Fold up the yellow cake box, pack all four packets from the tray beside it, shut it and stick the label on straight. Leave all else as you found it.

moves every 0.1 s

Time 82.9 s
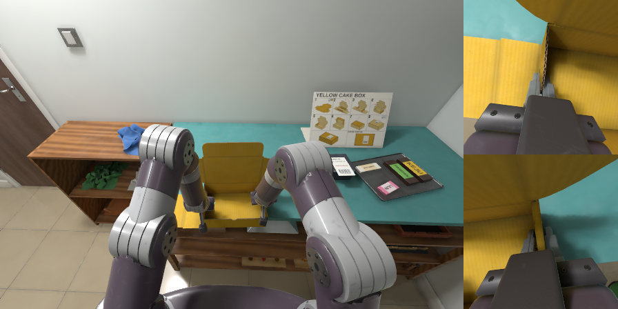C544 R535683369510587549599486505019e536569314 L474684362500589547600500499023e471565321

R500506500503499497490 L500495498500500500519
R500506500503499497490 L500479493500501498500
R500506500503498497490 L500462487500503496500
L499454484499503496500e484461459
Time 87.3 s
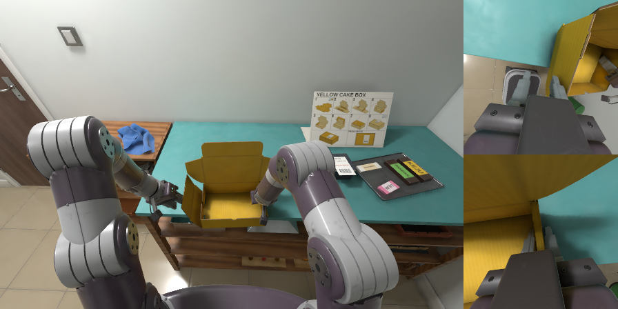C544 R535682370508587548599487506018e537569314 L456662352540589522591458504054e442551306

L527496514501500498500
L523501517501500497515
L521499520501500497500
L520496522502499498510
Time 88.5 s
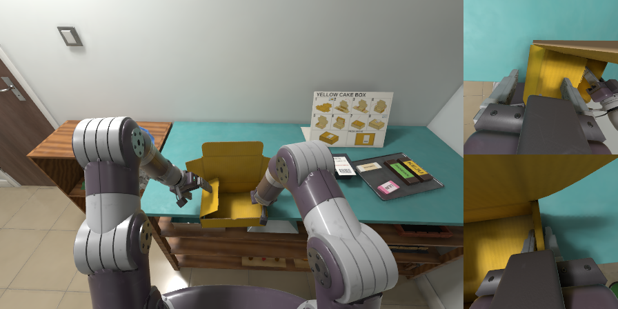C544 R535682370509587548599487506018e537569314 L472664365543587523589455504084e451555313

L517507509500500504488
L517507508501500505500
L512506506501499505496
L507505503500499504500
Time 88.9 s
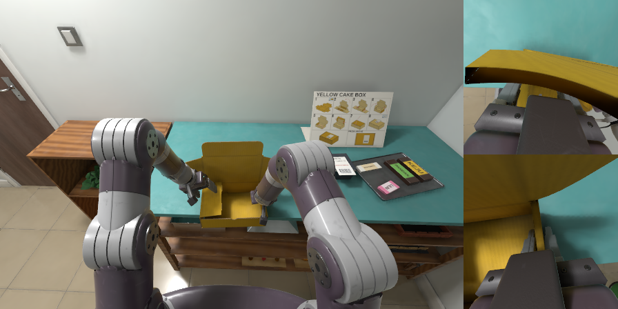C544 R535682370509587548599487506018e537569314 L478667368537590524592461504068e456557315

L505505501500500503500
L502508500500500503500
L501512500500500504489
L499514500500500507500
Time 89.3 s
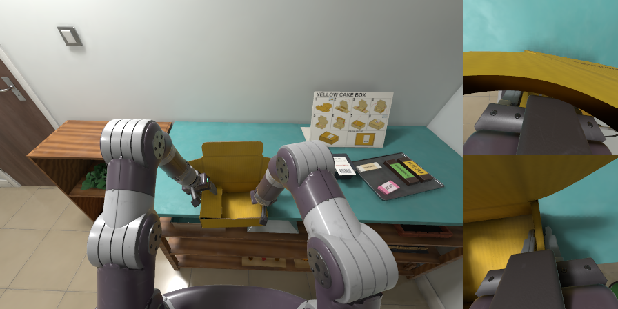C544 R535682370509587548599487506018e537569314 L479670368532592523594466504057e458558317

L498516500500500509488
L496515500500500511500
L498516500499500512490
L497516501500500512493
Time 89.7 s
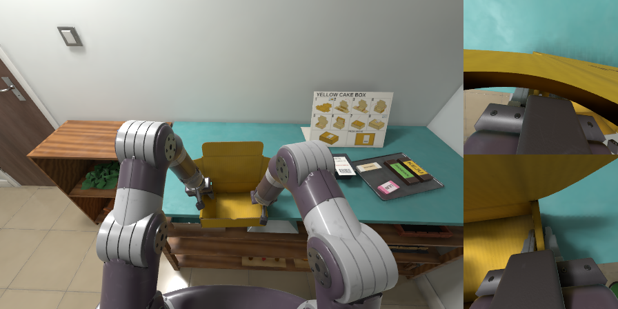C544 R535682370509587548599487506018e537569314 L477676368516596522598483504039e463561319

L499517501500500511504
L499515501502500508500
L499511501504500504500
hold
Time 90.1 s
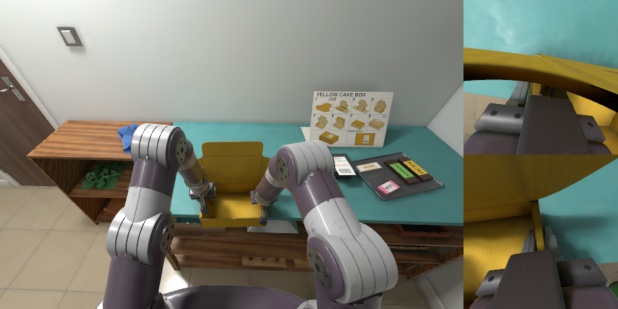C544 R535682369509587548599487506018e537568314 L476682368506597525600492504043e467564322

L499502499
L499500500501500500495
L497498501503500500500
L494498500505500500492
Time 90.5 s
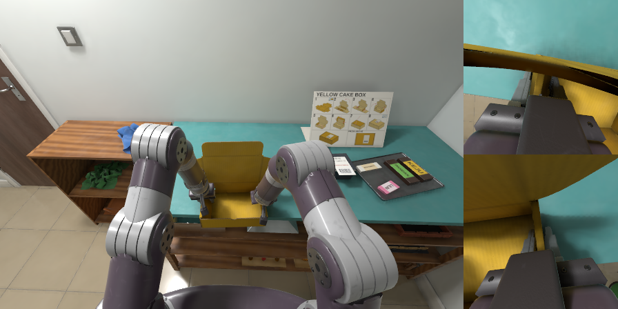C544 R535682369509587548599487506018e537568313 L476682368506596528600493504032e467564322

L493498498507500500500
L493498497509500500495
L494497499509500502500
L494497499507499506500
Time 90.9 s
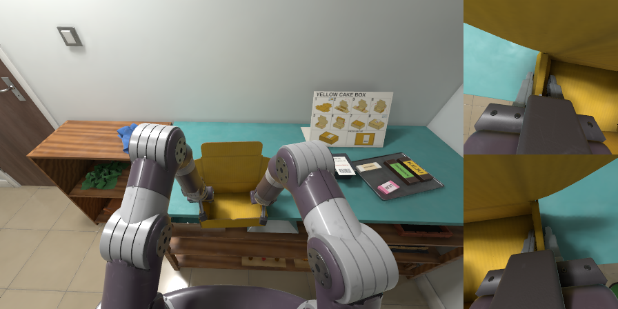C544 R534682370508587548599487507018e537568313 L474681368504592539600494504029e467563320

L494497499506499509495
L495497498507500511500
L496497498508500513473
L497498498505500510500
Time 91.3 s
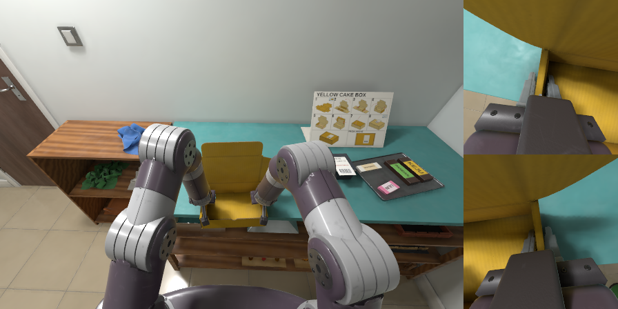C544 R535682369508587549599487507018e537568313 L473680368492587548600507504021e472563319

L499499499502500505500
hold
hold
L501501499501500503497
L500503498
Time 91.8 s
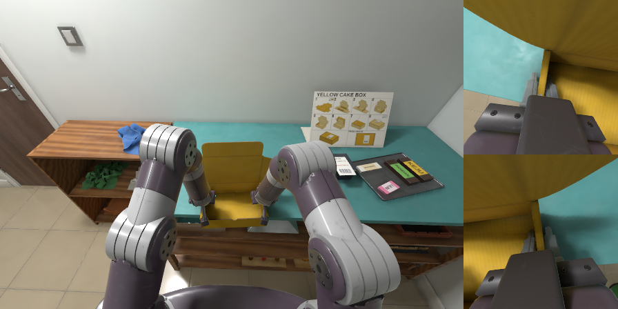C544 R535682370508587549599487507018e538569313 L473680368491587549600508504016e473563319

L499505498
L499507498500500503508
L499508498500500503500
L499508498499500503508
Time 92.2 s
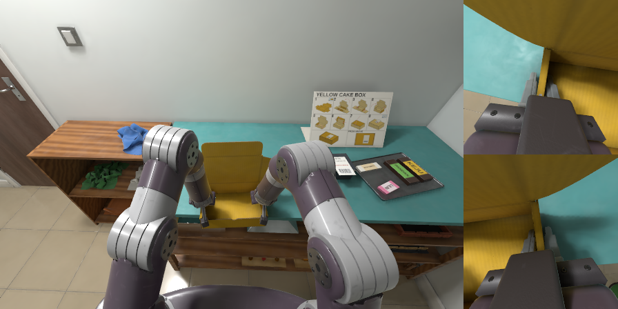C544 R535682370508587548599487507018e537569314 L472681368489586549599510504018e473565320

L499509498499500504500
L498509498500500504500
L499510499
L499510499501499503508
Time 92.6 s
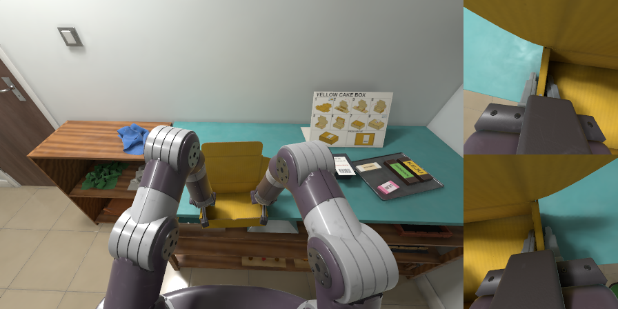C544 R535682370508587548599487507018e537569314 L472682368488587548599513503020e474565321

hold
L499509499501499502500
hold
hold
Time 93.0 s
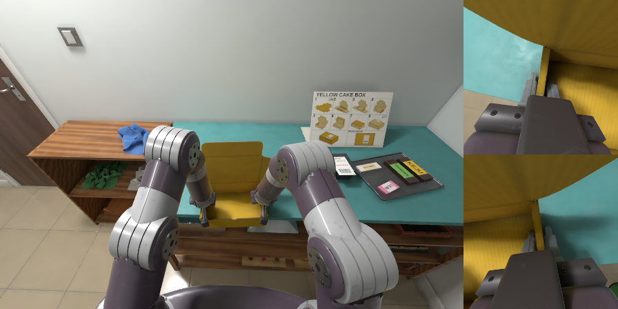C544 R535682370508587548599487507018e537569314 L472682368487587548599513503020e474565321

R502502500 L499502499501499502490
R502497500 L499496500
R503494502503501495500 L499493503
R503491505 L499490506501500504491
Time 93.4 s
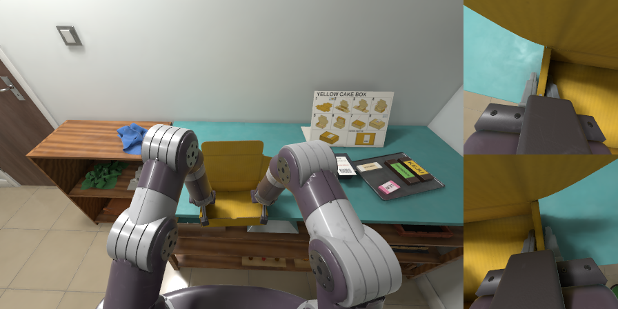C544 R535680370508586550599487506018e537568312 L472680368488587549599511504018e473564319

R505490513501502495500 L500489515500502504491
R507490521501504495500 L502490527500503504491
R507494526501504495500 L502494533500503504500
R507497527501504495500 L502497533500503504500
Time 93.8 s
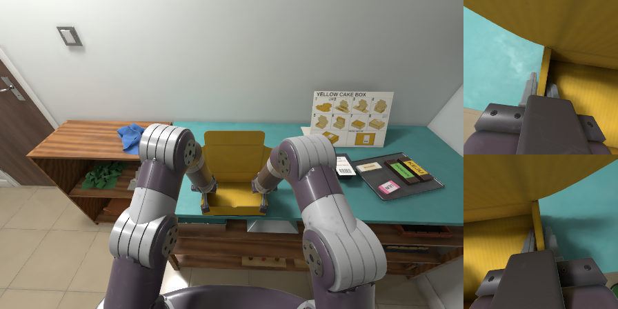C544 R536677380510586550599487502018e538566315 L474676381491587549599511500018e472564319

R506499521 L501499525
R505500512501502495500 L500500515501501504500
R504499504 L499500506501501504500
hold
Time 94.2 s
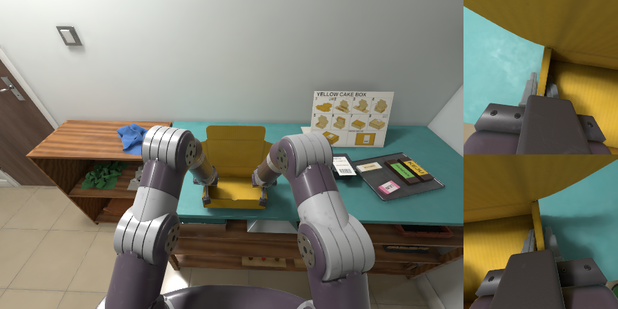C544 R537676385512586550599487500018e538568319 L475676387492587550599510497018e471567322

hold
hold
B500499500
B501493500
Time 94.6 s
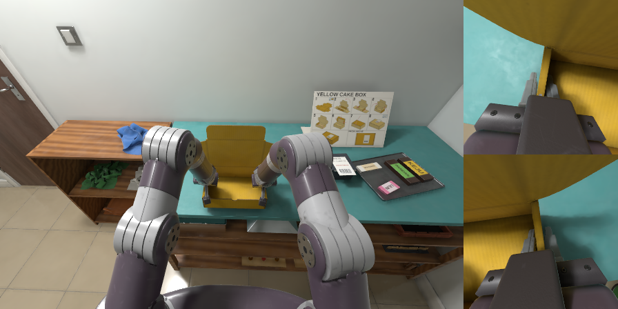C544 R538676385512586550599487500018e538568319 L475676387492586550599510497018e471567322

R503501498500500496500 B501480500
B502466500
B503454500
B504445500
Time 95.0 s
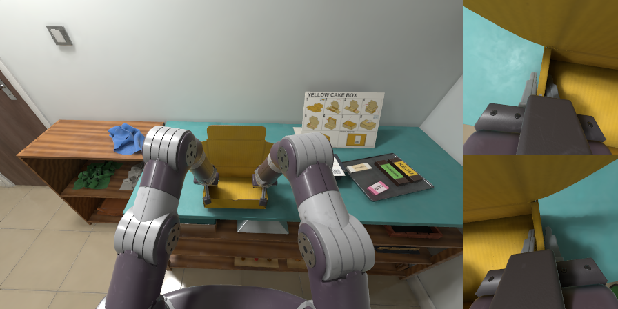C544 R538676385511586550599487500018e536568319 L476676387492587550599510498018e469567322

L499500498 B504440500
R502500498 B504439500
B503440500
B503446500
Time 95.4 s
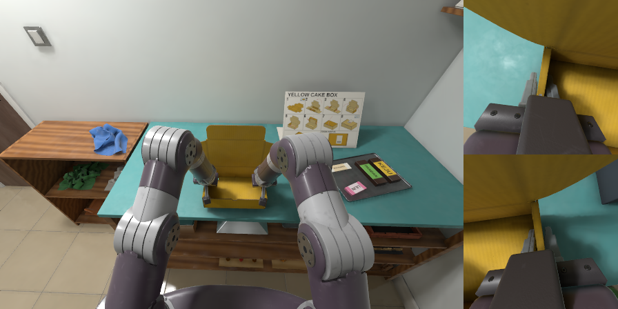C544 R537677385511586550599487500018e535568319 L475676387492587549599511497018e468567322

B503455500
B502467500
B501480500
hold
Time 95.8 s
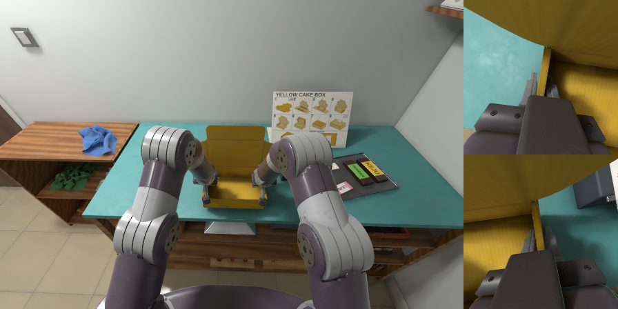C544 R536677385511586550599488500018e536568319 L474676387492587549599511497018e469567322

hold
hold
hold
hold
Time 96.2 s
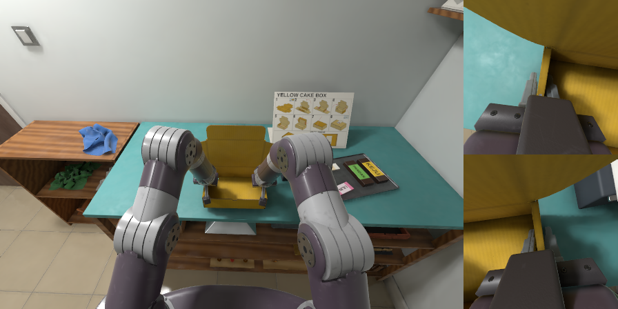C544 R537676385511586550599487500018e538568319 L475676387492587550599511497018e471567322

hold
hold
hold
R501505500500500498500 L498504499501500502500
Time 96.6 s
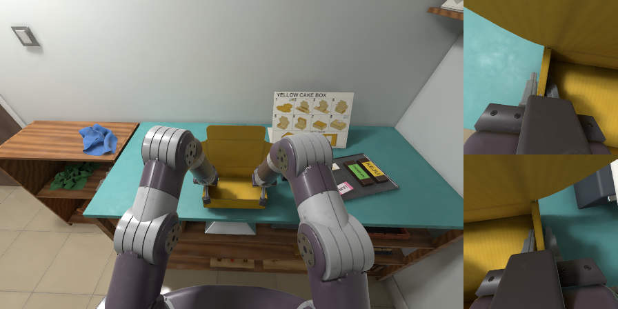C544 R537677385511586550599488500018e538568319 L475676387492587550599510497018e471567322

R502511501501500496500 L497509499501500504500
R503512500 L497511499501500505500
R503509499 L497509498501500505500
R502506498 L497506497
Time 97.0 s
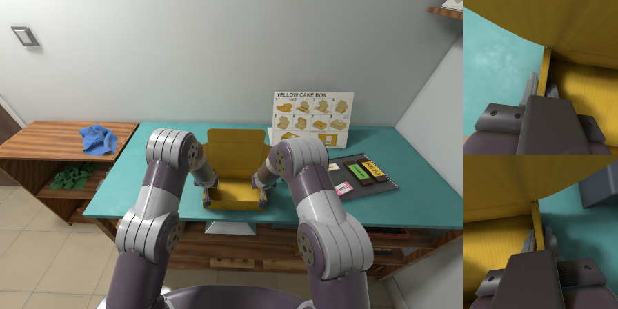C544 R537681386510586550599488500018e538572320 L475680388492586550599511497018e471570324

R503503497500501495513 L497503497501500504514
L497502497
hold
R500501499
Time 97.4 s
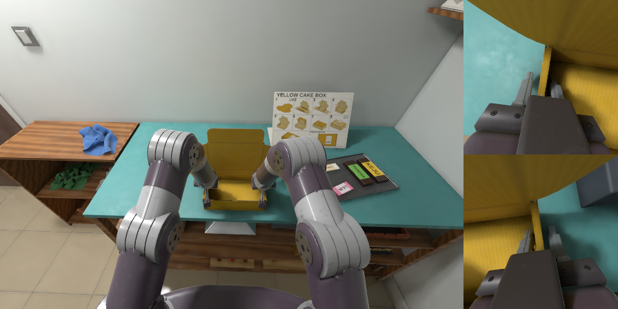C544 R538681386514586549599484500031e537572321 L474681388490586550599513497031e472570324

L500500498500499502500
R499501499501500499500
hold
hold
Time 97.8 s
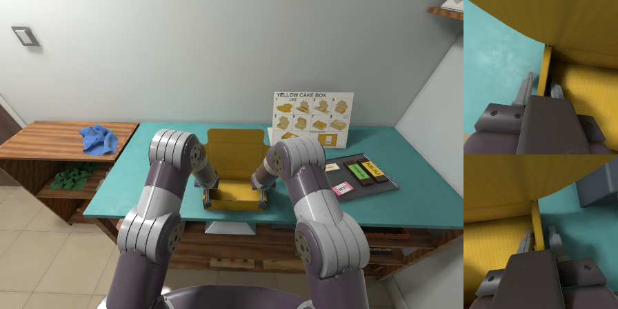C544 R538681386515586549599483500031e537572321 L474681387488586550599515498031e473571324

R499500500 L500499500
R499496500e499498501 L500495500e500497501
R499488500e499490501 L500487500e500489501
R499479501e500482500 L500479499e500481500
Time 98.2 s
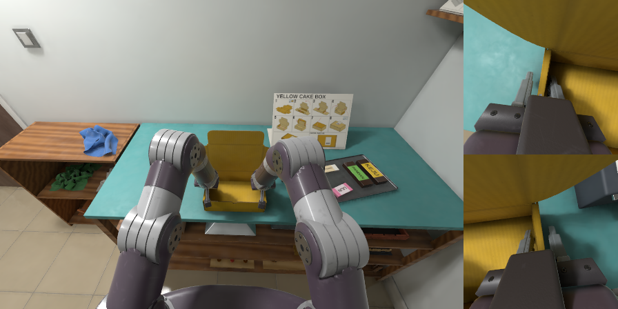C544 R538682385515586549599483500031e537574321 L474681387488586550599515498031e473572324

R500472500e500477499 L500473498e499476499
R500471499e501475499 L500471499e499475498
R500476499e500478500 L500475499e499478500
R500479499e500481501 L500479499e500481501
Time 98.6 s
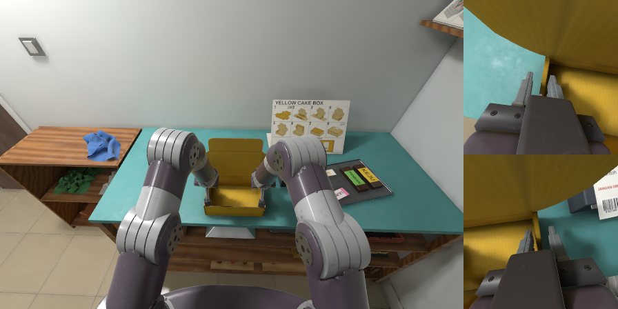C544 R538680386515585550599483500031e537572321 L474679387488586550599515498031e472570324

R500479499e500481501 L500480499e500481501
R500480499e500481501 L500480499e500482502
R500484499e499485503 L500485499e500485504
Re499492503 L500492499e500492504
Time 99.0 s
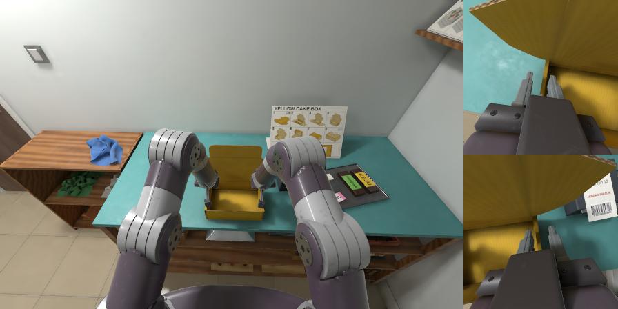C544 R538681386515585550599483500031e537573321 L474681387488586550599515498031e473571324

hold
hold
hold
hold
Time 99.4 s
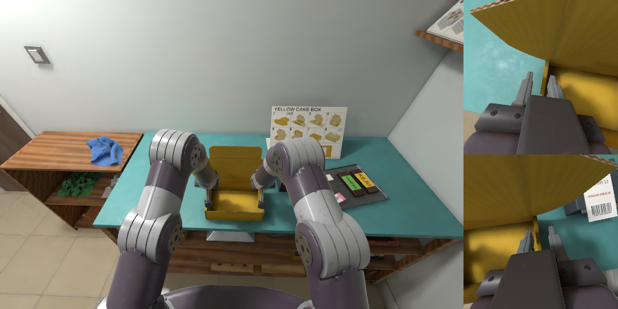C544 R538682386515585550599483500031e537573321 L474681387488586550599515498031e473571324

R520492486499501501503 L481484499505497503500
R541488474497502502508 L461470500510493505497
R556492470496502503500 L449464505514491506500
R564500473496503503504 L444465511516490507496
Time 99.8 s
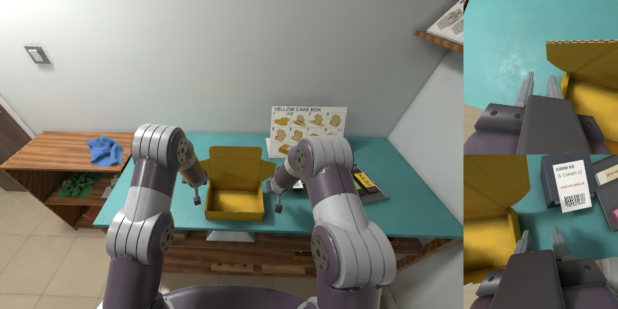C544 R555679377513588546599487498043e547567317 L458670389477576561597521510027e467565322

R568504476495504503500 L443463515518490507500
R568505476495504502504 L444459515520491506500
R568504475495503502500 L447455512522492504500
R568504473495503502504 L449450509525493503495
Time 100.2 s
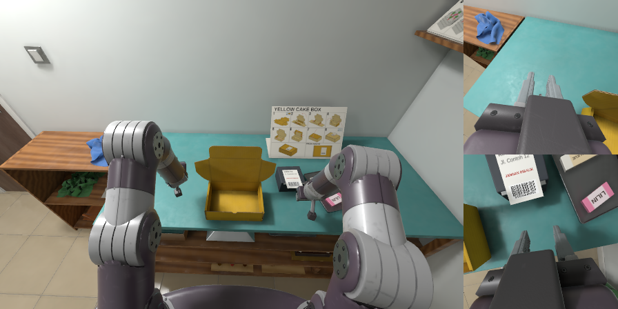C544 R584681368511591540599491494051e565569310 L434652395464554576593522529022e457560318

R567504473495504502500 L455447505527496501500
R568504474495504502505 L459443502529499499497
R568504474495503502500 L465440497530502497500
R568504474495503502504 L473443493528504495500
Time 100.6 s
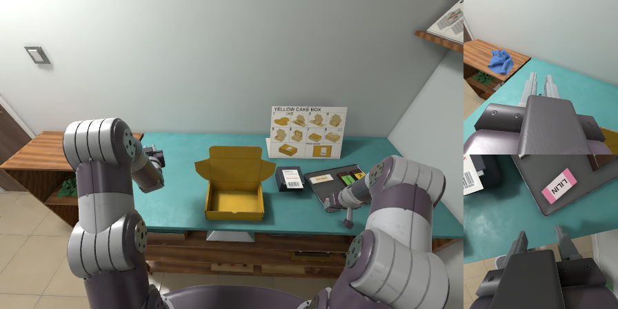C544 R612682358508594533599495491060e582572305 L418629396464520591593506535019e446556312

R567504474495504502500 L485463494518504497500
R567504475495504502504 L495485497508502499500
R568504476495504502500
R568503476495503502504
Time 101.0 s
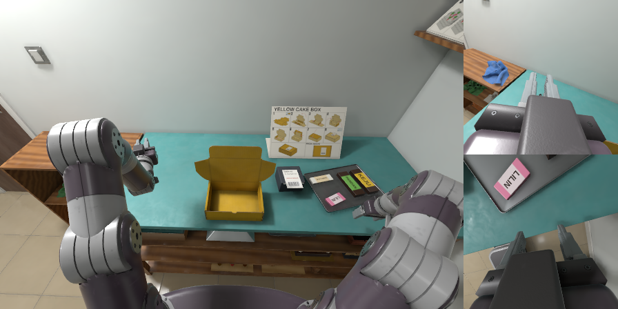C544 R640684349505596526599498486068e598578301 L415622395467510594594500533019e442554310

R567503475495503502500
R561503476496504502500
R538501484497503501500
R514500493 L498500499
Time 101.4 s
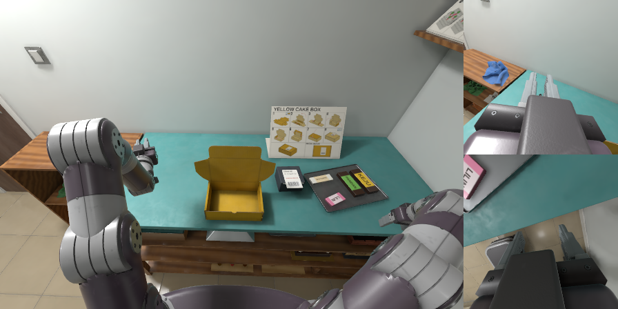C544 R660686342502598521598501483068e611590297 L415622395467510594594500533019e442554310

R502498498
hold
hold
hold
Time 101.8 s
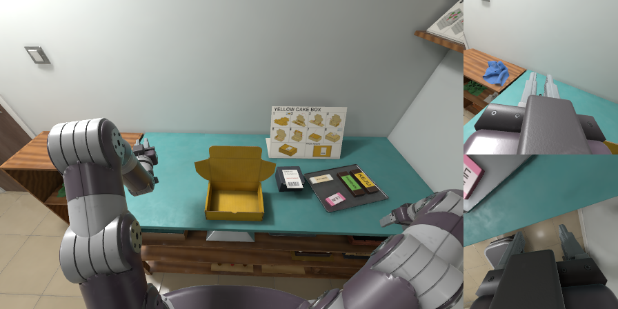C544 R661686341503598521598500482068e611590297 L415622395467510594594500533019e442555310

L499498498
R499498499
L498499498
hold
hold
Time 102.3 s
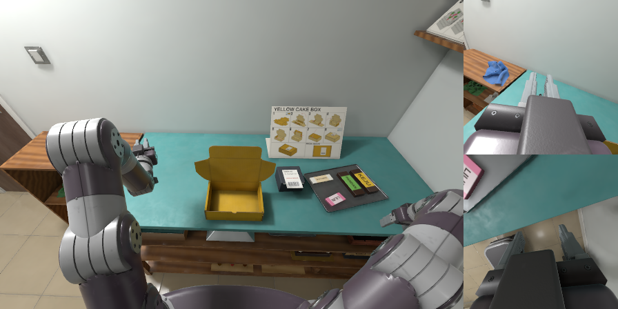C544 R661685341503598521598500482068e611590297 L415622395467510594594500533019e442554310

R500499499
B500497503
B500489512
B500476527
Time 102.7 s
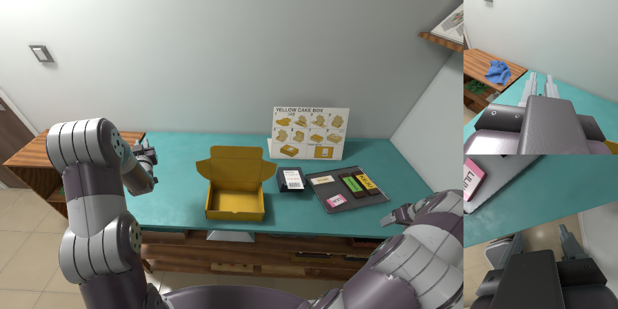C544 R662685341504598521598500482068e612590296 L415623395467510594594500533019e443554311

B500464541
B501453552
B502445561
B503440567
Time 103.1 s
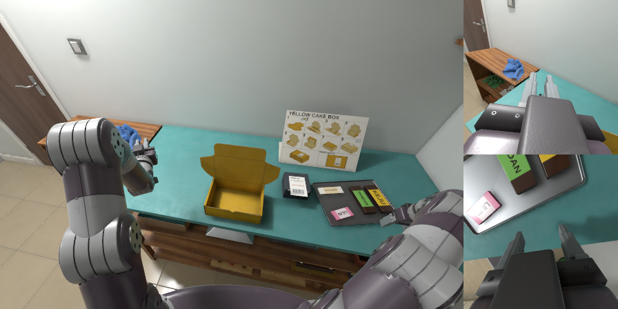C544 R661685341503598521598500482068e610590295 L415622395467510594594500533019e441554312

R499499500 B503437571
B502439569
L499499499 B502444563
B502452554
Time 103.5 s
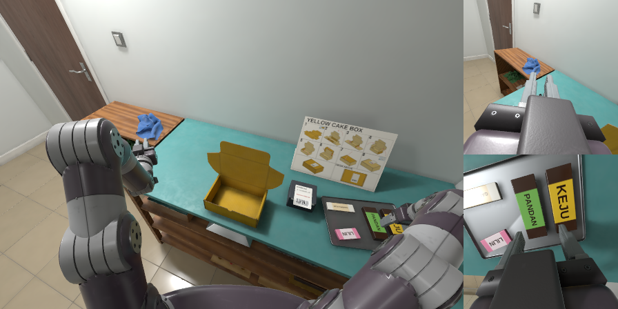C544 R660686341503598521598501482068e609590296 L414622395467510594594500533019e439554312

B501463543
B500475529
B500488514
hold
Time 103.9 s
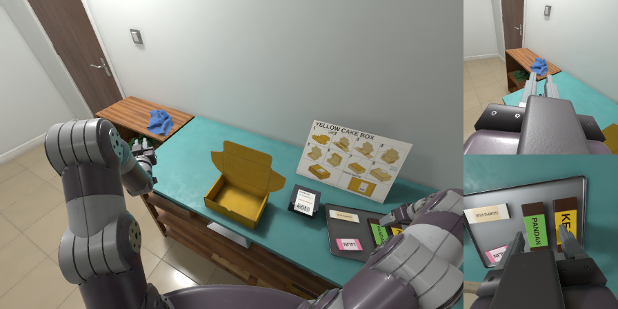C544 R660686341503598520598500482068e610589297 L414622395467510594594500533019e440555310

hold
hold
hold
R494519494500503500500
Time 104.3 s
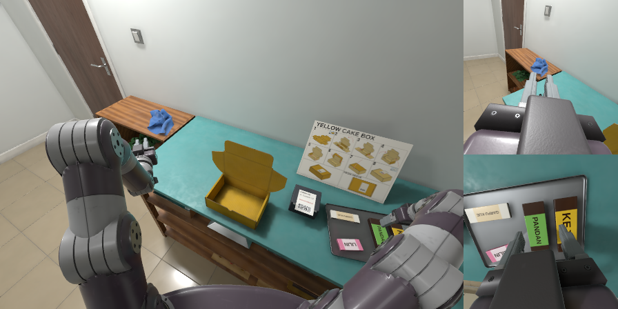C544 R661686341504598521598500482068e611590297 L415622395467510594594500533019e442554310

R487535490500505500500
R489536493
R495530497
R498523499
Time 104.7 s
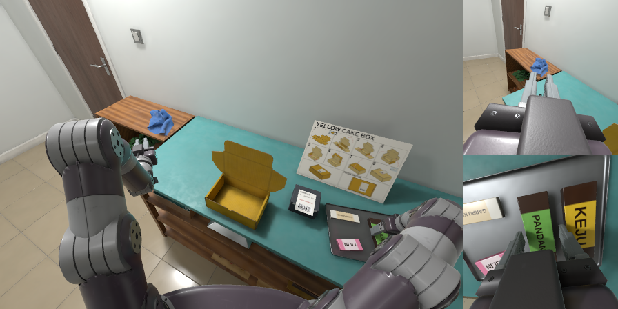C544 R657701339504598520598501478068e612597298 L415622395467510594594500533019e442554310

R499517499
R500508499
hold
hold
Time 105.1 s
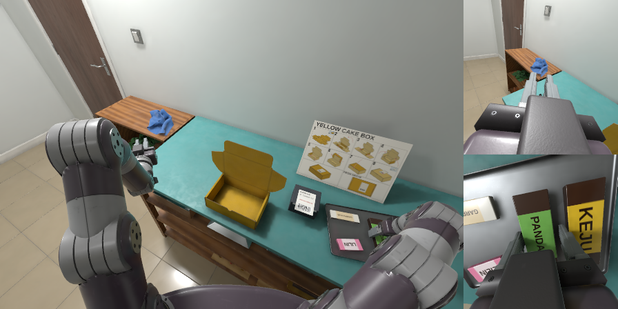C544 R657705339504598520598500478068e613601298 L415622395467510594594500533019e442554310

R499498499500501500477
hold
hold
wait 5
R498498500
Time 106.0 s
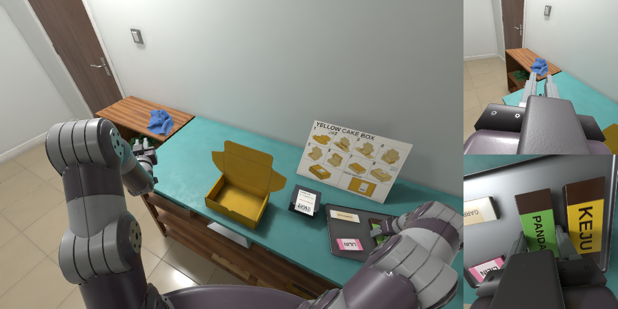C544 R657705339504598520597501477054e613601298 L415622395467510594594500533019e442554310

hold
hold
hold
R484479500
R468462502500501499500
